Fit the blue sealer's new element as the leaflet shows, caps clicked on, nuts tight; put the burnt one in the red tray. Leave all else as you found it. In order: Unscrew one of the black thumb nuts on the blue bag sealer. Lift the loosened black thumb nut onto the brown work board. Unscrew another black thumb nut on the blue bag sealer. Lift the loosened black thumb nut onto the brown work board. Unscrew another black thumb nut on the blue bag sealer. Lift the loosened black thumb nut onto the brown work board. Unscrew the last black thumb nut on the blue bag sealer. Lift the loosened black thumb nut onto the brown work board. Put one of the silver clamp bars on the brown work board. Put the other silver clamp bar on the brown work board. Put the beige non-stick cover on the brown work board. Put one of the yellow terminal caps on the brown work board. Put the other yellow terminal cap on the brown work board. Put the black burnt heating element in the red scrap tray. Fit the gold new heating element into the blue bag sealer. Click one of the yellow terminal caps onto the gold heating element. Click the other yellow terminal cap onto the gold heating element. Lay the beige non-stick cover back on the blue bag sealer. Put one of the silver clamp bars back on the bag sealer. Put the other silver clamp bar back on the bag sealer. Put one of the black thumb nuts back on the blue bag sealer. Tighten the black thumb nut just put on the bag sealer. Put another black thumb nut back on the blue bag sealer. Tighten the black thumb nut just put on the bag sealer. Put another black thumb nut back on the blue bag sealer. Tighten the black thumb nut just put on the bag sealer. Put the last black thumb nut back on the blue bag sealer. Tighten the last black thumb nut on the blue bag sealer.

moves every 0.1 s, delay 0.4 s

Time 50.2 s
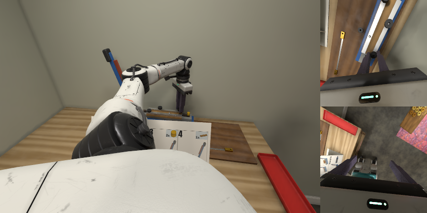C532 R594532227500600500519500402128e570498165 L527616421500600500452500588025e479549363 E580532

L500500502501445500500
L500500502501446500500
L500500502501446500500
L500500502501445500500
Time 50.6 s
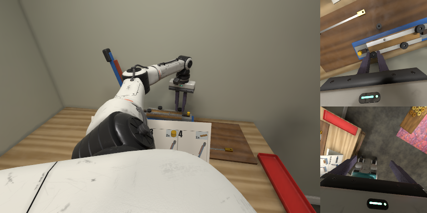C532 R594532227500600500519500402128e570498165 L528616421500600499403500523025e480549363 E580532

L500500502501445500500
L500500502501445500500e499497501
L500500502501449500510
L500500501501469500500
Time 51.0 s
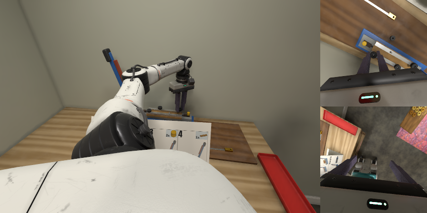C532 R594532227500600500519500402128e570498165 L528616421500600500417500444025e479549363 E580532

hold
L500500501500498500500
L500500501500503500500
L500500500500524501500
